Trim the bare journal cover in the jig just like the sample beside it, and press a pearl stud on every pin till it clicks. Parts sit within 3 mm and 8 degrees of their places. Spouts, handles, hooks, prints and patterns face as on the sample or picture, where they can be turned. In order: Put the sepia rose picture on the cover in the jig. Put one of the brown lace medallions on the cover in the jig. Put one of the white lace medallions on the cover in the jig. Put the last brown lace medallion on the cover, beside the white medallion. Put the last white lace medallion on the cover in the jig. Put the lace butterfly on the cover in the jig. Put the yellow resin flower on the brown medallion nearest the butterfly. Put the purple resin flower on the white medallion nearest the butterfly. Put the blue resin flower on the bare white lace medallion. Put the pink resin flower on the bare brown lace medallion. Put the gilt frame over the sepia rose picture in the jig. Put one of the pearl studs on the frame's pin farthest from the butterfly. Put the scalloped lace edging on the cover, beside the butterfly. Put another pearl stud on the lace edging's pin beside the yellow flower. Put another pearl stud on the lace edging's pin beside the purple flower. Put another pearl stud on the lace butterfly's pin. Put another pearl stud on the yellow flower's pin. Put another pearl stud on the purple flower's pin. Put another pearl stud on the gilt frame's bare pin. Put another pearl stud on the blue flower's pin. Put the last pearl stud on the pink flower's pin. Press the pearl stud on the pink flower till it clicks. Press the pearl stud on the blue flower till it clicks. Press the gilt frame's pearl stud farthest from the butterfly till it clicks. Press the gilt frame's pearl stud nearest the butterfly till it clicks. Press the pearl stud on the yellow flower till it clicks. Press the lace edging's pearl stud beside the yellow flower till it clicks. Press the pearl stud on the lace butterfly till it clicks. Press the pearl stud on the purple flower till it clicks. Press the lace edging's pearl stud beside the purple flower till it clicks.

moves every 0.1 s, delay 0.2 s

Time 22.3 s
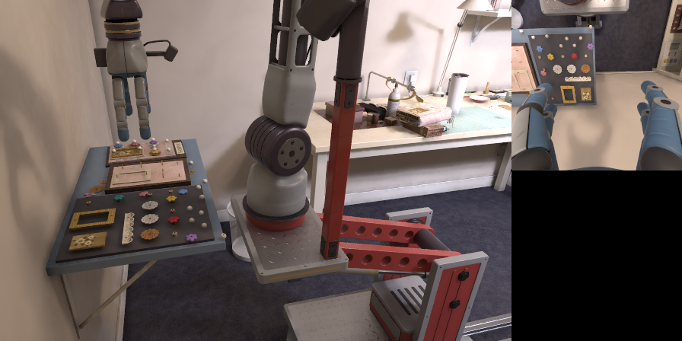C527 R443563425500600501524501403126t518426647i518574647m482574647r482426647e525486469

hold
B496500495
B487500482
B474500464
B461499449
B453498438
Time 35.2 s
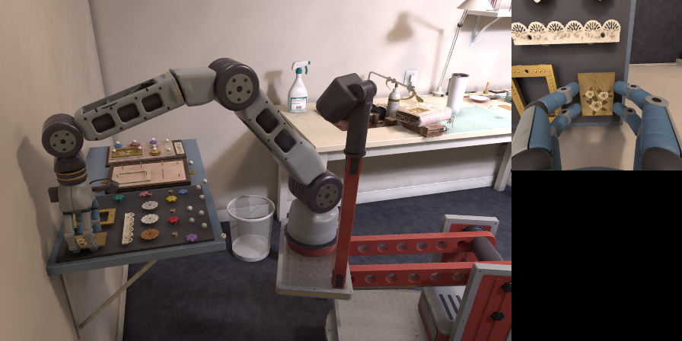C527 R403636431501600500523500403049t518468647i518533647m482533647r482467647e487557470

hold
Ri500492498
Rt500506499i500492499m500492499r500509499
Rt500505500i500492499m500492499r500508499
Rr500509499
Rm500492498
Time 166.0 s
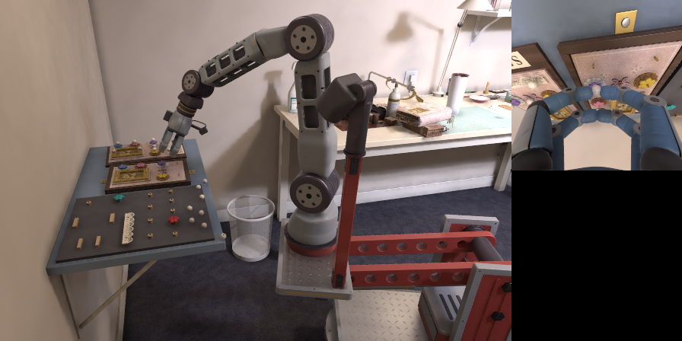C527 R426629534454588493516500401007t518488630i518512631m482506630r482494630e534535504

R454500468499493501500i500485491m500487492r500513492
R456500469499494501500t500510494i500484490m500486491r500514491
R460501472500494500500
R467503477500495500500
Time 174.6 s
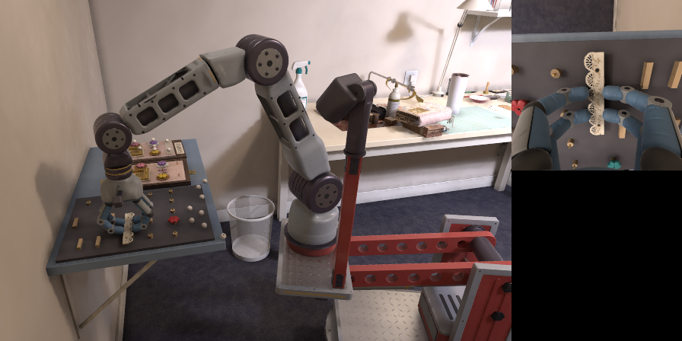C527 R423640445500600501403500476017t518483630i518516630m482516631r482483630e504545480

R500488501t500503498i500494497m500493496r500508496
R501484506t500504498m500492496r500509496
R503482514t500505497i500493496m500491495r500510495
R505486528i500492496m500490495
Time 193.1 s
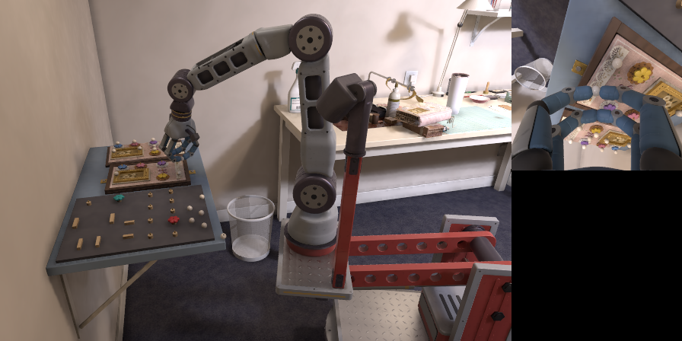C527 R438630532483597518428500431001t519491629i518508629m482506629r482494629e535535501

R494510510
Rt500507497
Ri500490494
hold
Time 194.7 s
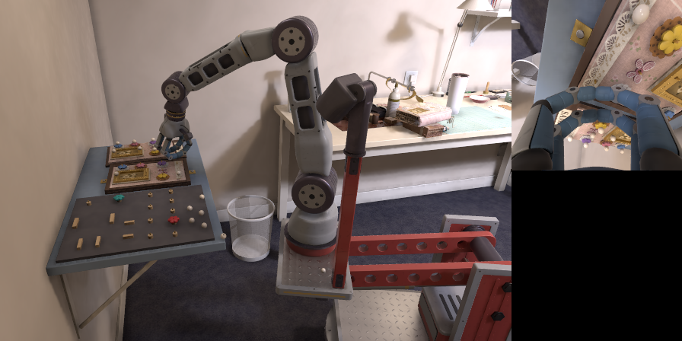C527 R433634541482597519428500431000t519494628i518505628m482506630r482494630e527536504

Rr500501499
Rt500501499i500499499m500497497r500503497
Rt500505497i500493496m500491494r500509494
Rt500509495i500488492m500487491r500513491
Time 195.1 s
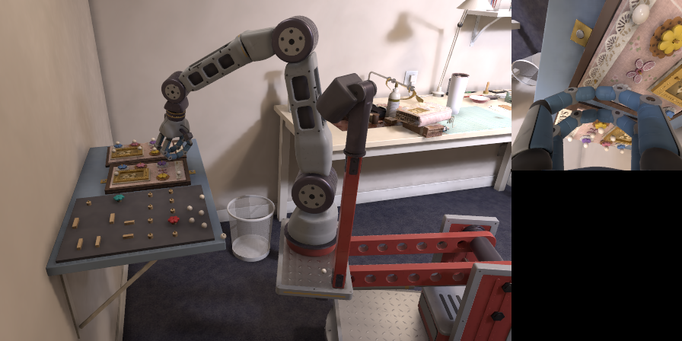C527 R433634541482597519428500431000t519491629i518507629m482507630r482493630e527536504

Rt500506496i500490494m500489493r500511493
Rt500501499i500497498m500495497r500505497
Rt500498501i500502501m500499500r500501500
Rt500498501m500500499r500499500
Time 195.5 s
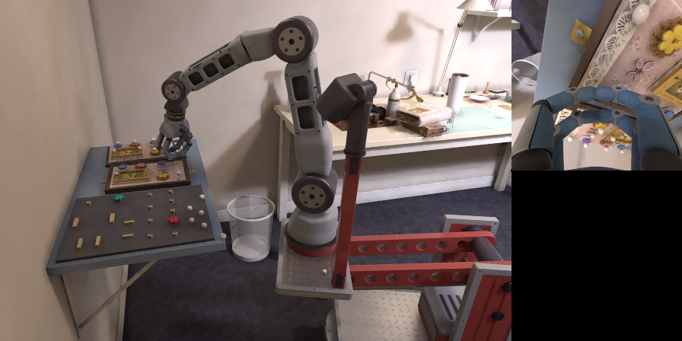C527 R433634541482597519428500431000t519494628i518505628m482506629r482494629e527536504

R502496497500499500500t500497501i500504501m500503500r500497500
R504492492t500494501i500507502m500508501r500492501
R508492483500497500500t500491502i500510502m500513502r500488502
R513495473500496500500t500493501i500509501r500489501
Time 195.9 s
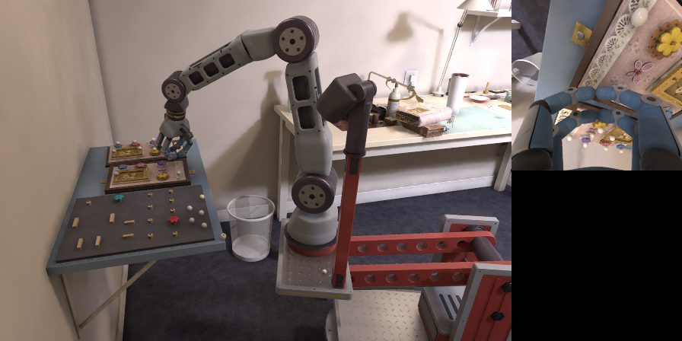C527 R433633541482597519428500430002t519490629i518508629m482508629r482492629e528536504

R519497462500495500500m500506500r500494500
R523499453500494500500t500499500i500502500m500501500r500498500
R525500449499493500500r500501500
R526500449499493500500t500501500m500499500
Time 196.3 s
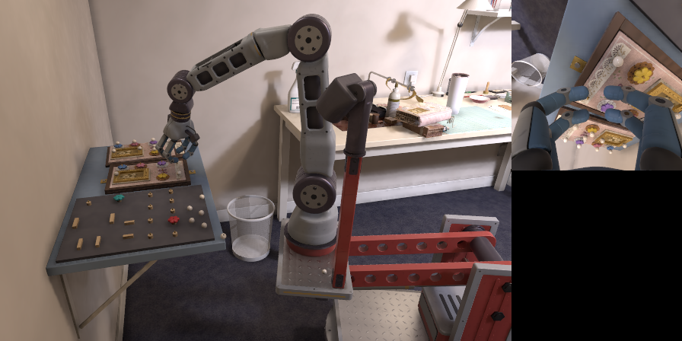C527 R440631528481597518432501426019t519482631i518517630m482519631r482481630e536535501

R526500449499493499500m500499500
R526500449500493499500m500499500r500501500
R525501451500494500500m500499500
R523502454499494500500i500499500
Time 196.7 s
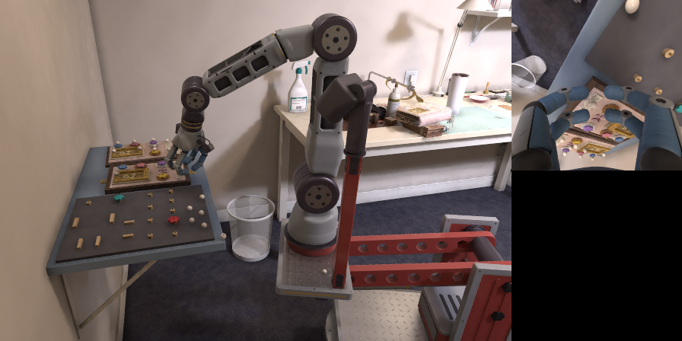C527 R450631506479597516440501420018t519483631i518517630m482518631r482482630e549534499

R518507464499495499500m500499500r500501500
R512512476499496499500
R506512487
R502509495499499500500
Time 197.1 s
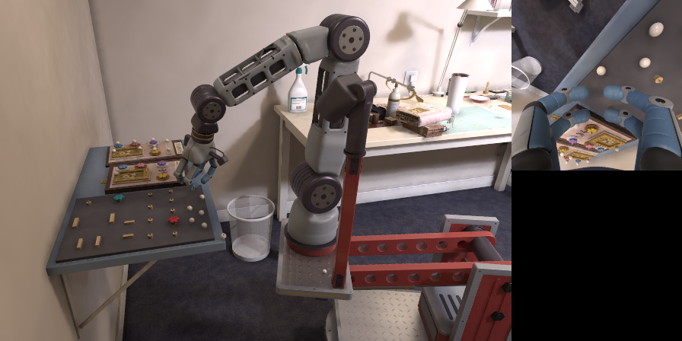C527 R458633488478596515447501415018t519483631i518517630m482517630r482483630e556534501

R500505499
R500502500
hold
hold
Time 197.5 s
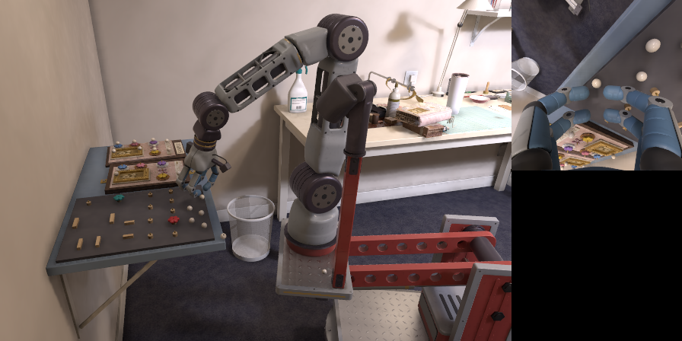C527 R459636486478597514448500415017t519483631i518517630m482517630r482483630e555534501

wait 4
R499505500
R499509500
R499510500
R500508500
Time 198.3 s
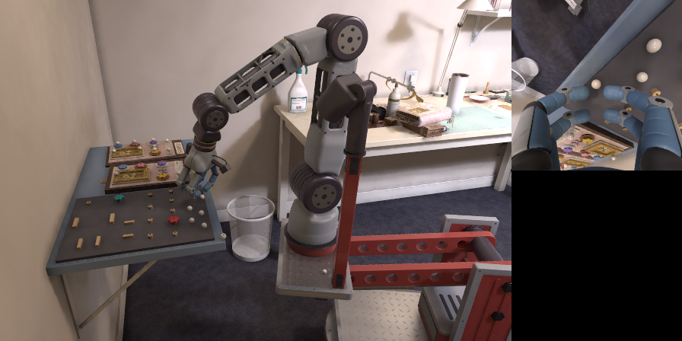C527 R459637486478597514448500415017t519483631i518517630m482517630r482483630e555534501

R500506500
R500503501
hold
R500501500
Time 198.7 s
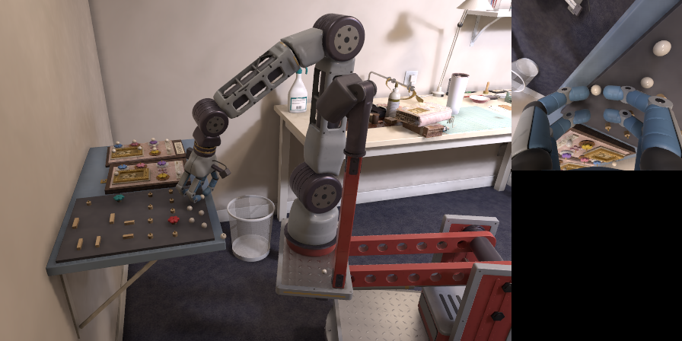C527 R459640486478597514448500415017t519483631i518517630m482517630r482483630e553534500

hold
hold
hold
Rt500501500i500499500m500498500r500501500
R501501500t500505500i500495500m500495500r500505500
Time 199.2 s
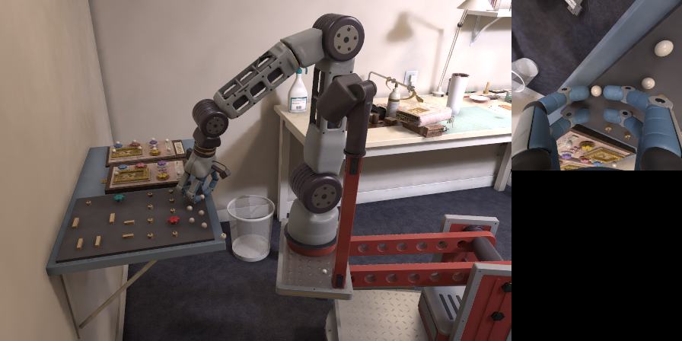C527 R459641486478597514448500415017t519483631i518517630m482517630r482483630e552534500

hold
Rt500504500i500495500m500495500r500505500
Rt500498500i500501500m500495500r500505500
Ri500501500m500495500r500505500
Rm500495500r500505500
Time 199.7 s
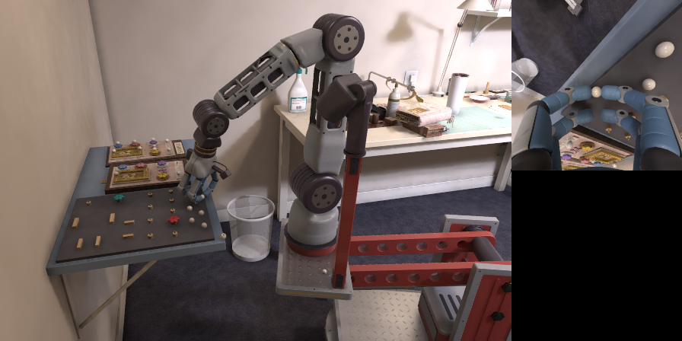C527 R459641486478597514448500415011t519487631i518513631m482512630r482488630e553534500

Rm500495500r500505500
Rt500503499i500497499m500498499r500502499
R500499499t500506497i500492496m500494496r500506496
R500495499t500509496i500488494m500490493r500510493
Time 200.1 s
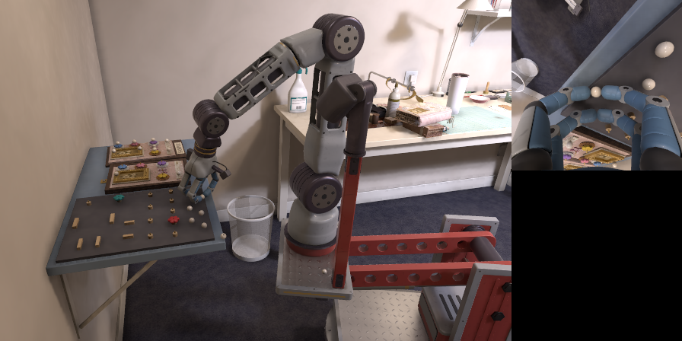C527 R459641486478597514448500415014t519485631i518514631m482507631r482493631e553534500

R500489500t500508496i500488494m500490493
R500481501m500490494r500510494
R498475505
R490479519
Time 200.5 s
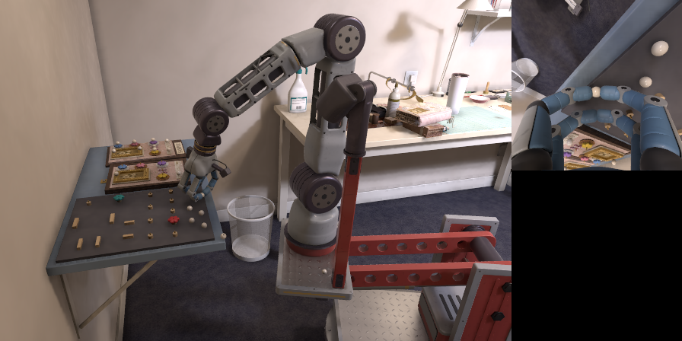C527 R459639486478597514448500415008t519488630i518512630m482506630r482494629e554534501

R481488535
R476495545
R475498548
R475500549
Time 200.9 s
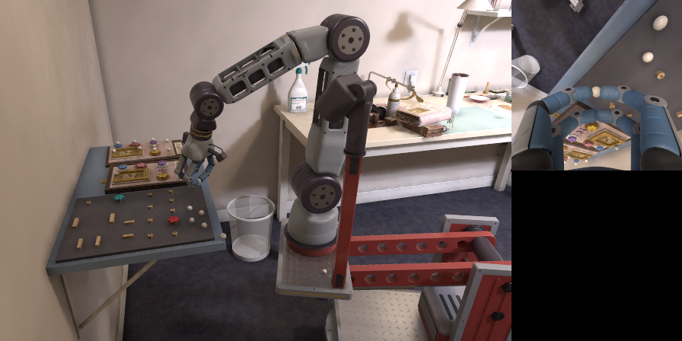C527 R455631494478597513448500415008t519488630i518512630m482506630r482494629e556534500

R475501549
R474500549
R474500549
R476501546
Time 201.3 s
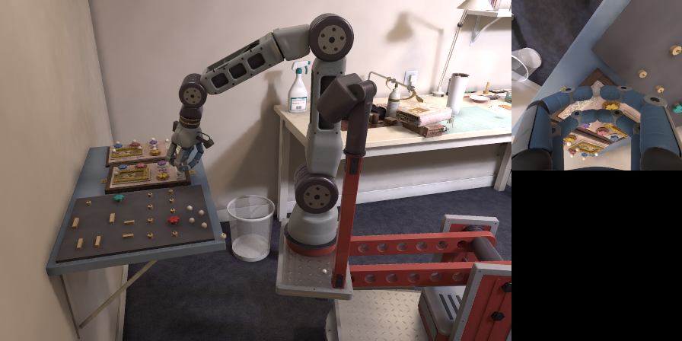C527 R445630514479597513448500415008t519488630i518512630m482506630r482494629e546534499

R478502542
R483506533
R488510524
R494510512
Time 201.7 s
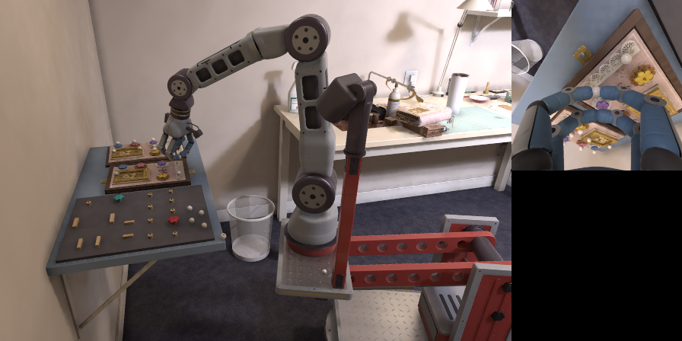C527 R435630534479597513448500415008t519488630i518512630m482506630r482494629e533535502

R498507503
R500504500
hold
R500500500
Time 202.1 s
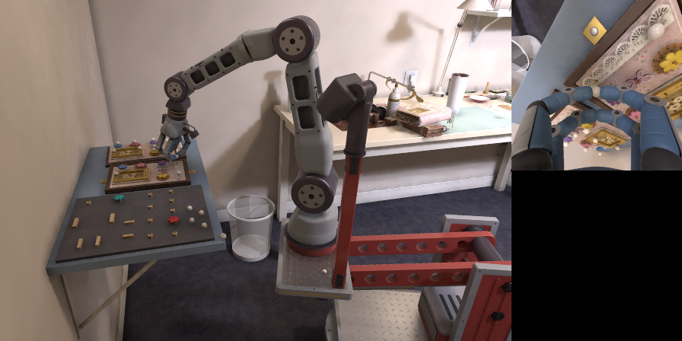C527 R432634541478597513448500415008t519488630i518512630m482506630r482494629e528536505

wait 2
R501501500
R502502499
R502504499
R501504500
